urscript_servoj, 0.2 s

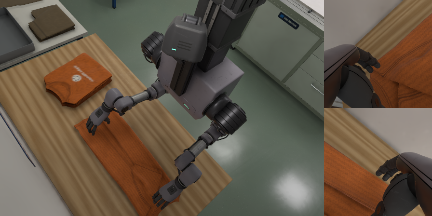R joints -26 -6 127 -3 -64 -4, 326 -252 86, 0 0 -100, 100 0 0, 90, tips 15 -6 124, 25 99 125, 5 99 126, -15 99 122, -38 95 107. L joints -33 -6 133 3 -63 -13, 286 240 90, 0 0 -100, -99 13 0, 90, tips 15 6 124, 25 -99 126, 5 -100 125, -16 -100 121, -38 -95 107. Torso joints 554. Base. Camera 650 332 1362, -45 -31 -84, -75 65 16
servoj([-0.4579, -0.0969, 2.2215, -0.0441, -1.1170, -0.0664]) # right
rq_move(16) # right
set_thumb([0.015, -0.006, 0.124]) # right
set_index([0.025, 0.099, 0.125]) # right
set_middle([0.005, 0.099, 0.126]) # right
set_ring([-0.015, 0.099, 0.122]) # right
set_little([-0.038, 0.095, 0.107]) # right
servoj([-0.5806, -0.1103, 2.3149, 0.0445, -1.0954, -0.2316]) # left
rq_move(17) # left
set_thumb([0.015, 0.006, 0.124]) # left
set_index([0.025, -0.099, 0.126]) # left
set_middle([0.005, -0.100, 0.125]) # left
set_ring([-0.016, -0.100, 0.121]) # left
set_little([-0.038, -0.095, 0.107]) # left
set_torso([0.554])
set_base([0.000, 0.000, 0.0000])

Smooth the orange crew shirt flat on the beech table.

servoj([-0.4846, -0.0824, 2.2076, -0.0399, -1.0701, -0.0581]) # right
set_middle([0.005, 0.100, 0.126]) # right
set_ring([-0.016, 0.099, 0.122]) # right
set_little([-0.038, 0.097, 0.106]) # right
servoj([-0.5603, -0.0567, 2.2902, 0.1329, -1.1040, -0.3052]) # left
set_index([0.025, -0.099, 0.125]) # left
set_ring([-0.015, -0.100, 0.121]) # left
set_little([-0.038, -0.097, 0.106]) # left
